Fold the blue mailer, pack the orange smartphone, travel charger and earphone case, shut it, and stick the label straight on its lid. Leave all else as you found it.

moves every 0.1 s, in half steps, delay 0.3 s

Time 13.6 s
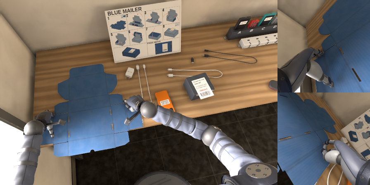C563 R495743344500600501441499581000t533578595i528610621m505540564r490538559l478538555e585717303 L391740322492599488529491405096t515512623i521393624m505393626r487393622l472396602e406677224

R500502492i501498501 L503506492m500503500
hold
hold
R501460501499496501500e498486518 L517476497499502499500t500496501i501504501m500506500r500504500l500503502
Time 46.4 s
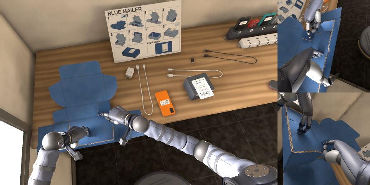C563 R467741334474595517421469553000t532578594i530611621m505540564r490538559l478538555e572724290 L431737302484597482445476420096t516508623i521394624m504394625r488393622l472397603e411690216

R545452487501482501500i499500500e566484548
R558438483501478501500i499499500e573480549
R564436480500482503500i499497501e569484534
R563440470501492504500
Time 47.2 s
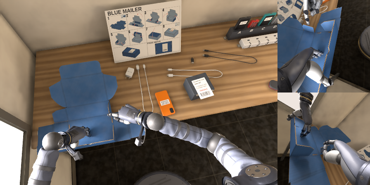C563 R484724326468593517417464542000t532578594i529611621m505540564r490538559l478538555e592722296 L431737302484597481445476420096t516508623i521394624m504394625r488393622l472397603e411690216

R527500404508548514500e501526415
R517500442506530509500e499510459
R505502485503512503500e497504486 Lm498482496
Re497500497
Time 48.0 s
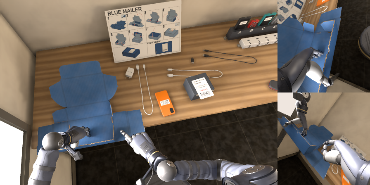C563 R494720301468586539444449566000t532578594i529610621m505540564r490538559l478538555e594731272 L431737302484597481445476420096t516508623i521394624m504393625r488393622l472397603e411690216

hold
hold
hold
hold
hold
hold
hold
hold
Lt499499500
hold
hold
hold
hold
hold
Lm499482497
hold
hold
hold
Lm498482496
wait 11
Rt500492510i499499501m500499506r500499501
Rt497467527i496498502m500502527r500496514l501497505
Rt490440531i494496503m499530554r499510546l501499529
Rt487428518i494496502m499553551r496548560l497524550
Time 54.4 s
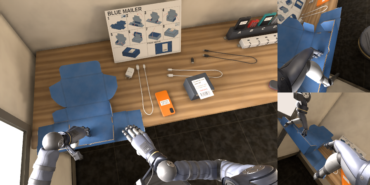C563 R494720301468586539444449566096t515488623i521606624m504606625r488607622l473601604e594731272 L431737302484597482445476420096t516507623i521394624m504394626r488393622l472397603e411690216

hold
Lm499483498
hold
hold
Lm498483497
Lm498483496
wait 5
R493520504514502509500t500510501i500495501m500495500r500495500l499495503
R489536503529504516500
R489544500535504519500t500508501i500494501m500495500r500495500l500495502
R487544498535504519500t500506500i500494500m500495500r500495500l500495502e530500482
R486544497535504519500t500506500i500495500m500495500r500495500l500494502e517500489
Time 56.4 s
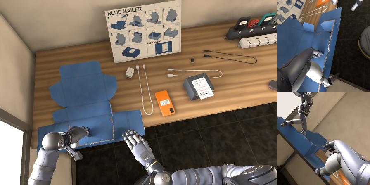C563 R491731300456560567459421545079t515502624i521595625m504597625r488598622l473587610e602732266 L431737302484597482445476420096t516507623i521394624m504394625r488393622l472397603e411690216

R486536508529502516500t500505500i500495500m500495500r500495500l499503498
R487530515524502513500t500505500i500495500m500495500r500495500l499503498
R488524525518502507500t500505500i500495500m500495500r500495500l499508498
R490518532513500504500t500504500i500495500m500495500r500495500 Lm499483496
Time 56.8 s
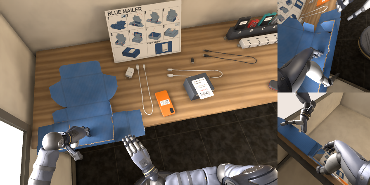C563 R489738301452534581472407523066t515509624i521589625m504591625r488591622l473582611e597732269 L431737302484597482445476420096t516507623i521394624m504394625r488393622l472397603e411690216

R491514537510500502500t500504500i500495500m500495500r500495500
R492512535507500502500t500503500i500495500m500495500r500495500
R494510528506500500500t500503500i500495500m500495500r500495500
R495506518503500500500t500503500i500495500m500495500r500495500
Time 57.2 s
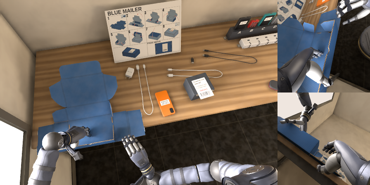C563 R487742306450520585478403510054t515514624i521583625m504584625r488585622l472589609e592731273 L431737302484597482445476420096t516507623i521394624m504393625r488393622l472397603e411690216

Rt500503500i500495500m500495500r500495500
Rt500503500i500495500m500495500r500495500
Rt500503500i500495500m500495500r500495500 Lt500500501
Rt500503500i500495500m500495500r500495500 Lm499483498
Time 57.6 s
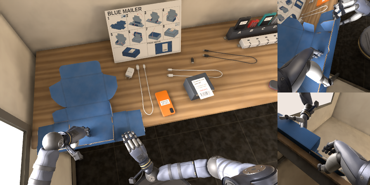C563 R486743310450516585479402506044t515518624i521576625m504578625r488578622l472590609e590731275 L431737302484597481445476420096t516507623i521394624m504393624r488393622l472397603e411690216

Rt500503500i500495500m500495500r500495500
Rt500503500i500495500m500495500r500495500 Lt500498500
Rt500503500i500495500m500495500r500495500 Lt500499499m498484497
Rt500503500i500495500m500495500r500495500
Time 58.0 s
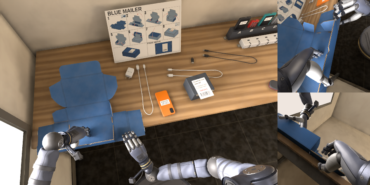C563 R486743310450516585479402506034t515521624i521570625m504571625r488572622l472590609e590731275 L431737302484597481445476420096t516509623i521394624m504393625r488393622l472397603e411690216

Rt500503500i500495500m500495500r500495500 Lt499499500
Rt500504500i500495500m500495500r500495500
Rt500504500i500495500m499495500r500495500
Rt500504500i500494500m499495500r500495500
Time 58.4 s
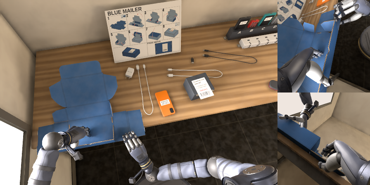C563 R486743310450516585479402506024t515525624i521563625m504565625r488566622l472590609e590731275 L431737302484597482445476420096t516508623i521394624m504394625r488393622l472397603e411690216

R497504506t500504500i500494500m500495500r500495500
Rt500504500i500494500m500494500r500495500
Rt500504500i500495500m500494500r500495500
Rt499504500m500494500r500495500
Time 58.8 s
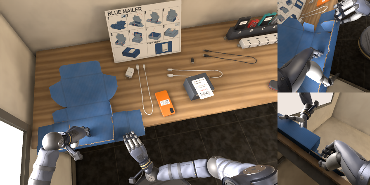C563 R486743310450516585479402506013t515530624i521557626m504559626r488559622l472590609e590731275 L431737302484597482445476420096t516507623i521394624m504394625r488393622l472397603e411690216

Rt499504500r500496500
Rt500501500i500497499m500499500r500495500
Rt501510496i499491497m500498498r500494500
Rt502520492i499486495m501495497l500499500
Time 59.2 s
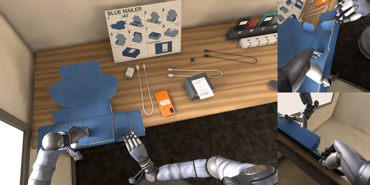C563 R486743310450516585479402506003t515534625i521552626m504551626r488553622l472590609e590731275 L431737302484597482445476420096t516507623i521394624m504394625r488393622l472397603e411690216

Rt503526488i499483492m501494496
Rl500499500
R497504503i498483492m500494497r501496498l500498501
Rr501496497 Lm498483497
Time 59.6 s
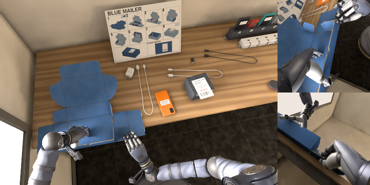C563 R486743310450516585479402506000t516536624i521550626m504549624r488547622l472589609e590731275 L431737302484597482445476420096t516507623i521394624m504394625r488393622l472397603e411690216

hold
Rr500497498l500501500
Rr500499499
Lm499483496
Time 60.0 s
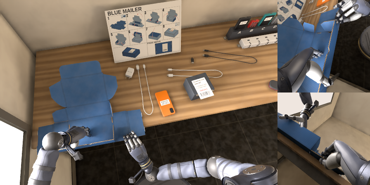C563 R486743310450515585479402506000t516537623i522550625m504548624r488546621l472588610e590731275 L431737302484597482445476420096t516507623i521394624m504394625r488393622l472397603e411690216

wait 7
Lm498483498
hold
hold
Rt501525490i496482492
hold
hold
hold
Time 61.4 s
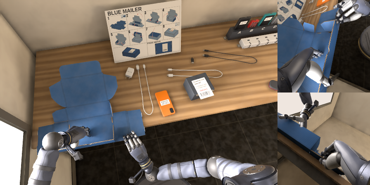C563 R486743310450515586479402506000t516537623i523550626m504548624r488546621l472588610e590731275 L431737302484597482445476420096t516507623i521394624m504394626r488393622l472397603e411690216

hold
Lm499483496
hold
hold
hold
hold
hold
hold
Rt501525489r500499500
hold
Lm498483497
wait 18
Lm499484498
hold
hold
hold
Lm499483497
hold
hold
hold
hold
hold
Lm498483496
hold
hold
hold
hold
hold
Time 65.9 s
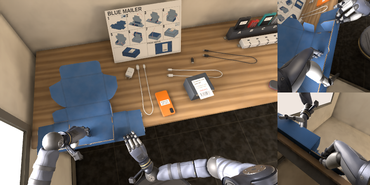C563 R486743310450516585479402506000t516536624i521550625m504548624r488546621l472588610e590731275 L431737302484597481445476420096t516507623i521394624m504393625r488393622l472397603e411690216

hold
Ri497481491
R497502503499500496500 L501528499
R494496503502500484500 L500522500m499483497
R494490503505500476500 L500514500
R494486503506500472500 L501506501
R497488503505500470500 L506502503490498501500m499485497
R507490504503500477500 L513500504m499491498
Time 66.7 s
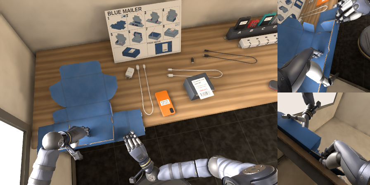C563 R486742310452519586470405504000t516536624i522549625m504548624r488546621l472588610e593731276 L431736302484597480445475420096t516507623i521394624m504392625r488393622l472397603e411690216

R520492506502500484500t500526488r500498499 L524498505m500498500
R537496509 L538498508m500504501
R546498511 L548500509m501505502
R549500511501498499500 L551500509m501508502
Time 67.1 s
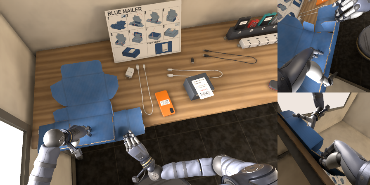C563 R487740311456525586454411502000t516536624i522549625m504548624r488545621l472588610e598730276 L433736302484596477446472421096t516507623i521394624m503378623r488393622l472397603e411690219

R549500511 L549502508m501509502
R549502511 L548502509m501510502
R549502511 L548502509500498500500m501510501
R549500511 L548500509m500508500
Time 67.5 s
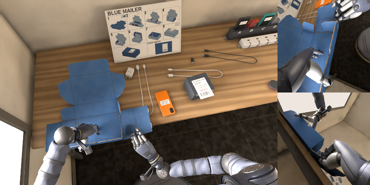C563 R498739313455525586453412501000t516536624i522549625m504547624r488545620l472588610e609727278 L444735304484596476446471421096t516507623i521394624m504386625r488393622l472397603e414693223

R549500511 L551500509m500502500
R549502511 L551500509m500498500
R549502511 L548502509
R548502509 L548500509
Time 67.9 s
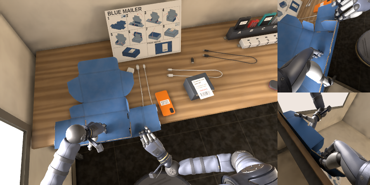C563 R508739315455525586453412501000t516536624i522550625m504547624r488544620l472588610e618723280 L454735306484596476447471420096t515507623i521394624m504396625r488393622l472397603e417696229

R548500509500498500500 L549500511
R548500512 L549500511
R544500511m500497498 L544500508500498500500t501500500
R525502506501500499500 L525502503
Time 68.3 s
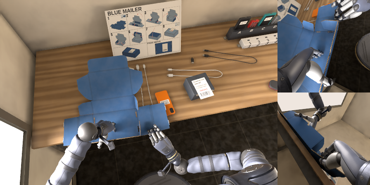C563 R519739318455525586453412501000t516536624i522550625m504547624r488544620l472588610e627718281 L465735308484596476447471420096t515507623i521394624m504394625r488393622l472397603e421700235

L508500500500500500500
R499500499
Lt499503501
hold
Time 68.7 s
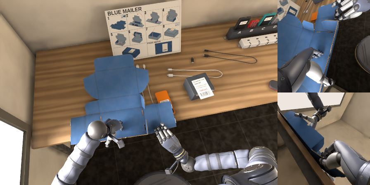C563 R525740319454524586453412500000t516536624i522550625m504547623r488544620l472588610e632715282 L471735309484596476448471420096t516507623i521394624m504394625r488393622l472397603e424701238

Lt499503500
Lt499502499
L501500499
hold
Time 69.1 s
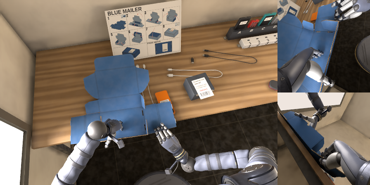C563 R525739319455524586453412500000t516536624i522550625m504547623r488544620l472588610e632715282 L471735309484596476448471420096t516512623i521394624m504394625r488393622l472397603e424701238

Rt499526488i497480490r501498499
Lt500500501
hold
hold
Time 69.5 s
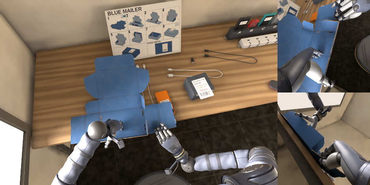C563 R525739319455524586453412500000t516536624i522550626m504547623r488544620l472588610e632715282 L472735309484596476448471420096t515513622i521394624m504394625r488393622l472397603e424701238

L501500501t500498501
L507502504500504500500
L513504507500508500500t500497501
Rt499525489m501497499r500499500 L511504506500508500500
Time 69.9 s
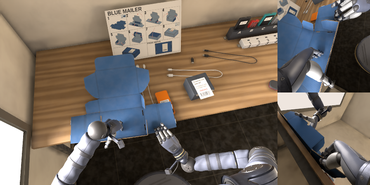C563 R525739319455524586453412500000t516537624i521550626m504547623r489544620l472588610e632715282 L472735309484596476448471420096t515514623i521394624m504394625r488393622l472397603e424701238

L506506503500506500500
R500500500 L501510501m500499500
L500512500
R500500500499498499500 L501512496497498500500
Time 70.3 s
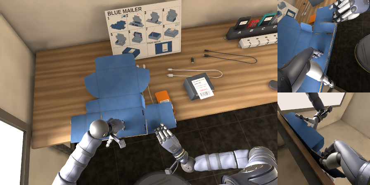C563 R525740319455524586453412500000t516536624i521550625m504548624r488544620l472588610e632715282 L474736310483596477444471423096t515512623i521394624m504395626r488393622l472397603e425702240

R501500501499496499500 L502512493497496500500m500497500
R501500501500494500500 L502510490496496501500m500496500
R503498500500494500500 L502510487496496501500m501496500
R503500500500494500500 L503510486496496501500
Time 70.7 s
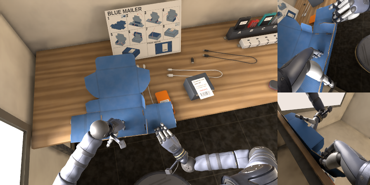C563 R525740319454525585452412500000t516536624i521550625m504548624r488544620l472588610e632715282 L474736310484596478444473422096t515512623i521394624m503396625r488393622l472397603e425702239

L503510486496496501500t500501500
R501500501500496500500 L503510486494494500500
R501498501499494499500 L503510486m503500501
L499512490493504501500
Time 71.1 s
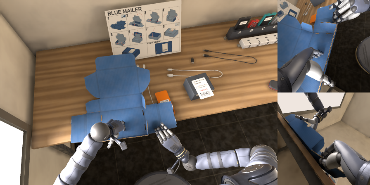C563 R525740319451524584453412498000t516536624i521550625m504547624r488544620l472588610e633714284 L474736309484596478447473419096t515511623i521394624m502392624r488393622l472397603e425703237

L497516494494510503500m504503502
Rt498525488m500498499r500498499 L496518496494512503500
L494520494493514501500t499500500m504504502
R500500500 L494522494490514501500
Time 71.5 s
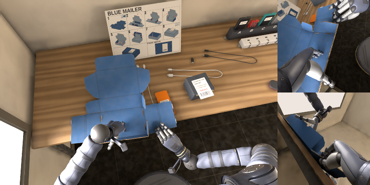C563 R526740319449525582452412497000t516536624i521550625m504547624r488544620l472588610e634713284 L475736308484596479447474420096t516512623i521394624m502391624r488393622l472397603e424703237

L494524494490514501500m505504502
L496524493491510503500t498499500m505504502
Lm505504502
Lt498499500
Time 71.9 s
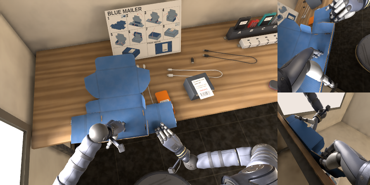C563 R525740319449525582452412497000t515536624i521549625m504547624r488544620l472588610e634713284 L474737309483597482440475424096t516513623i521394624m503392625r488393622l472397603e424702236

Lm505504502
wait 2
Lm505504503
hold
Ri498481491r501497498 Lm505505503
hold
Lt500499500
hold
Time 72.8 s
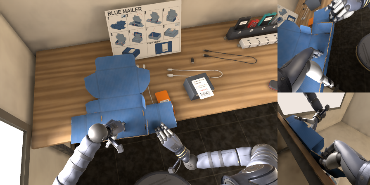C563 R526740319449525582452412497000t515536623i521549625m504547624r488544620l472588610e634713284 L473737309483597483439476424096t515512623i521394624m504393625r488393622l472397603e423702236

hold
hold
Lt500499500
hold
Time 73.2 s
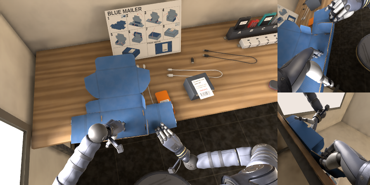C563 R526740319449525582452412497000t515536623i521549625m504547624r488544620l472588610e634713284 L473737309483597483439476424096t515511623i521394624m504393625r488393622l472397603e423702236

Lt500499500
Lt499498500m505505502
Lt499497500
hold
hold
Lm504506502
hold
hold
Rt499526489m500499500 Lt500500501
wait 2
Lt500499500
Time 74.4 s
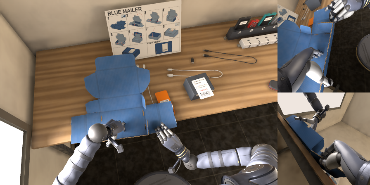C563 R526740319449525582452412497000t515536624i521549625m504548624r488544620l472588610e634713284 L473737309483597483439476424096t515508623i521394624m504393625r488393622l472397603e423702236

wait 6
Lm503505503
hold
Lt501499500
L497524489
hold
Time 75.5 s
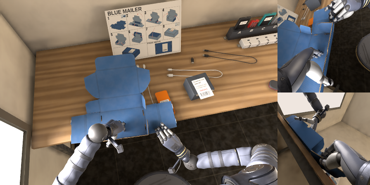C563 R526740319449525582452412497000t515536624i521549625m504548624r488544620l472588610e634713284 L474737309483597483439476425096t516508623i521394624m504394626r488393622l472397603e423702236

hold
Lm503505502
Lt499502500
Lt499501500
Lt499500500
Lt499498500
Lt499499500
Lt499499500m503504502
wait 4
Lm502504502
Lt500499501
hold
hold
Lt499500500
hold
